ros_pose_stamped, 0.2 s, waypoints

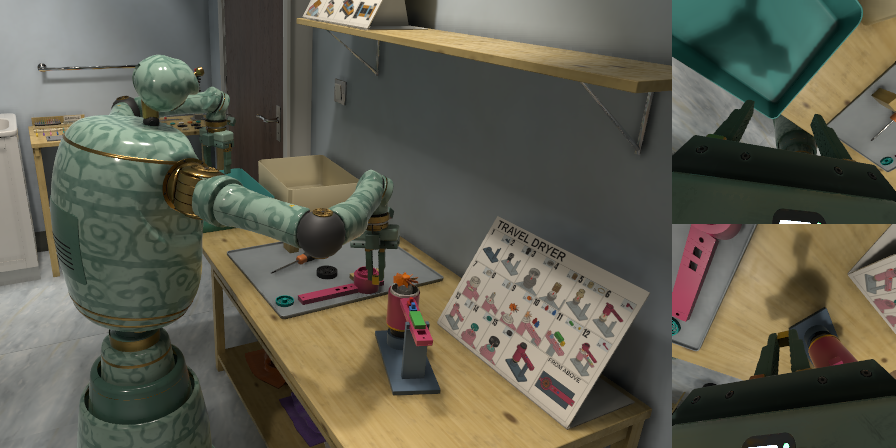R 425 -446 131, -2 -13 -99, 60 -79 9, 15. L 440 300 210, 0 0 -100, 19 -98 0, 80. Base. Camera -518 -1362 792, 61 69 -38, 76 -65 3
right_pose: {position: {x: 0.4253, y: -0.4463, z: 0.1309}, orientation: {x: 0.947, y: 0.315, z: -0.032, w: 0.060}}
right_gripper: {position: 0.0150}
left_pose: {position: {x: 0.4395, y: 0.3001, z: 0.2103}, orientation: {x: -0.996, y: -0.094, z: 0.000, w: 0.000}}
left_gripper: {position: 0.0800}
base: {forward: 0.0000, left: 0.0000, turn_left: 0.000}

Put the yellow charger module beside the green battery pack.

right_pose: {position: {x: 0.4253, y: -0.4453, z: 0.1315}, orientation: {x: 0.946, y: 0.315, z: -0.033, w: 0.060}}
right_gripper: {position: 0.0091}
left_pose: {position: {x: 0.4393, y: 0.3012, z: 0.2102}, orientation: {x: -0.996, y: -0.093, z: -0.001, w: -0.001}}
base: {forward: -0.0018, left: -0.0054, turn_left: -0.059}
